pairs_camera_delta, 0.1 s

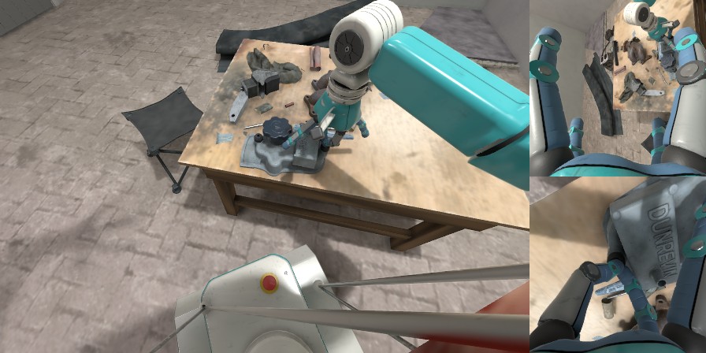R 136 -77 461, 2 50 87, -17 -85 49, 0, tips 0 -1 122, 91 0 113, 0 7 122, -89 0 114. L -191 -207 59, 80 -13 58, 33 91 -24, 126, tips 0 73 123, 73 0 123, 0 -73 123, -73 0 123. Camera 418, 0 -52 -85

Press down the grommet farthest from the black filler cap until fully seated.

R: position x=+8 y=+16 z=+16 rotation rx=-1.2 ry=+0.9 rz=-0.2 thumb thumb_x=+0 thumb_y=+2 thumb_z=-1 index index_x=+0 index_y=+0 index_z=+0 middle middle_x=+0 middle_y=-7 middle_z=-2 ring ring_x=+2 ring_y=+0 ring_z=+1 | L: position x=+1 y=-2 z=+1 rotation rx=-0.1 ry=-0.1 rz=+0.0
